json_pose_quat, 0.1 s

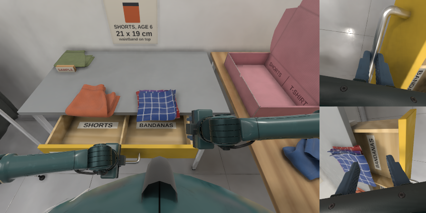R 417 -110 859, 57 16 -81, -82 -1 -58, 50. L 355 165 711, 32 0 -95, 95 0 32, 12. Base. Head 0 48. Camera 108 0 1316, 67 0 -74, 0 -100 0
{"right": {"position": [0.417, -0.110, 0.859], "rotation": [0.268, -0.693, 0.650, -0.160], "gripper": 0.050}, "left": {"position": [0.355, 0.165, 0.711], "rotation": [0.115, 0.697, 0.698, 0.117], "gripper": 0.012}, "base": [0.000, 0.000, 0.000], "head": [-0.001, 0.837]}

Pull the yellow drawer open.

{"left": {"position": [0.321, 0.163, 0.710], "rotation": [0.093, 0.709, 0.693, 0.089], "gripper": 0.008}}
